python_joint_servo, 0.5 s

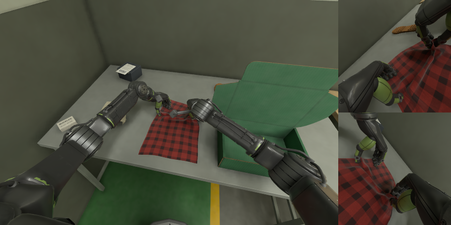R joints 56 11 -68 78 17 -65 47, 604 10 51, 19 -7 -98, 94 29 16, 0, tips 13 34 123, 21 46 124, 4 45 125, -12 47 122, -28 90 109. L joints 50 21 -38 56 58 -57 -13, 643 159 16, -5 -15 -99, -88 47 -3, 51, tips 15 -12 124, 21 -78 125, 5 -80 125, -13 -78 122, -28 -82 109. Torso joints 428. Base. Head 12 47. Camera 101 17 597, 67 14 -73, 21 -98 0
right.servo_j([0.972, 0.198, -1.191, 1.363, 0.292, -1.141, 0.818])
right.gripper.move(0.000)
right.move_thumb(0.013, 0.034, 0.123)
right.move_index(0.021, 0.046, 0.124)
right.move_middle(0.004, 0.045, 0.125)
right.move_ring(-0.012, 0.047, 0.122)
right.move_little(-0.028, 0.090, 0.109)
left.servo_j([0.870, 0.362, -0.658, 0.984, 1.006, -0.997, -0.234])
left.gripper.move(0.051)
left.move_thumb(0.015, -0.012, 0.124)
left.move_index(0.021, -0.078, 0.125)
left.move_middle(0.005, -0.080, 0.125)
left.move_ring(-0.013, -0.078, 0.122)
left.move_little(-0.028, -0.082, 0.109)
torso.move(0.428)
base.move(0.000, 0.000, 0.000)
head.move(0.209, 0.816)

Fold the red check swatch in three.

right.servo_j([0.972, 0.197, -1.191, 1.362, 0.293, -1.140, 0.817])
right.move_thumb(0.016, 0.043, 0.120)
right.move_index(0.020, 0.040, 0.121)
right.move_middle(0.004, 0.043, 0.123)
right.move_little(-0.027, 0.090, 0.109)
left.servo_j([0.864, 0.361, -0.657, 0.982, 1.007, -0.988, -0.240])
left.gripper.move(0.036)
left.move_thumb(0.015, -0.019, 0.124)
left.move_index(0.021, -0.068, 0.125)
left.move_middle(0.004, -0.070, 0.125)
left.move_ring(-0.013, -0.069, 0.121)
left.move_little(-0.028, -0.074, 0.109)
